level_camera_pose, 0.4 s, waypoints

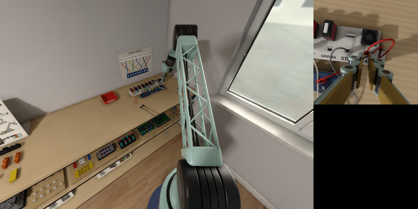R 74 691 1178, -23 94 25, 81 4 59, 11. Base. Camera 752, 0 68 73, 100 0 0
R518673545477594525581504559011 B500500500

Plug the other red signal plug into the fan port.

R519673545476594525581504559000
